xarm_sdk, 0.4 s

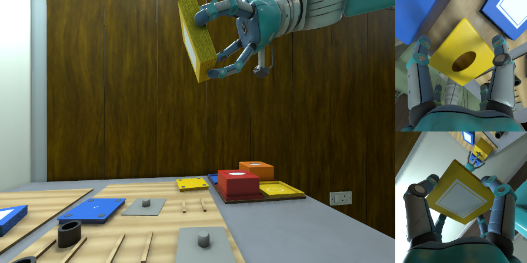R 436 -11 395, 2 94 -33, -100 5 8, 100, tips 0 -58 124, 53 0 124, 0 56 124, -54 0 123. L 371 464 106, 0 -1 -100, 96 27 0, 126, tips 0 73 123, 72 0 123, 0 -73 123, -73 0 123. Base. Head 0 0. Camera 167 0 242, 100 0 0, 0 -100 0
right.set_servo_cartesian([436.2, -11.0, 395.5, 165.9, 70.0, -106.4])
right.set_gripper_position(675)
right.move_thumb(0.0, -57.6, 124.2)
right.move_index(53.4, 0.0, 123.7)
right.move_middle(0.0, 55.9, 123.7)
right.move_ring(-53.7, 0.0, 123.4)
left.set_servo_cartesian([371.3, 464.1, 106.3, -179.9, 0.7, 105.8])
left.set_gripper_position(850)
left.move_thumb(0.0, 73.0, 123.2)
left.move_index(72.3, 0.0, 123.4)
left.move_middle(0.0, -72.8, 122.8)
left.move_ring(-72.7, 0.0, 123.2)
base.move(0.0, 0.0, 0.0)
head.move(0.1, 0.1)

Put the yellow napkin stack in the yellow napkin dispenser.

right.set_servo_cartesian([436.6, -11.1, 395.5, 165.9, 70.0, -106.4])
right.set_gripper_position(574)
right.move_thumb(0.0, -51.2, 124.3)
right.move_index(39.9, 2.0, 123.7)
right.move_middle(2.0, 39.5, 123.7)
right.move_ring(-40.2, 2.0, 123.4)
left.set_servo_cartesian([371.5, 464.9, 99.4, -180.5, 0.3, 105.8])
left.set_gripper_position(847)
left.move_thumb(0.0, 73.1, 123.2)
left.move_index(73.2, 0.0, 123.5)
left.move_middle(0.0, -72.7, 122.8)
left.move_ring(-72.4, 0.0, 123.4)
base.move(-0.1, 0.0, 0.0)
